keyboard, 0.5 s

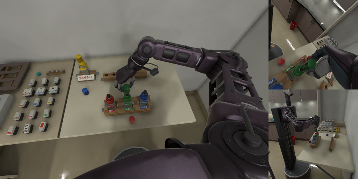R -37 438 288, 0 100 0, -91 0 -41, 26, tips 13 19 104, 20 58 105, 4 58 105, -9 36 47, -18 35 43. Base. Head -19 58. Camera 657, 0 84 54, 100 0 0

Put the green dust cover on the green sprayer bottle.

> f27 x14
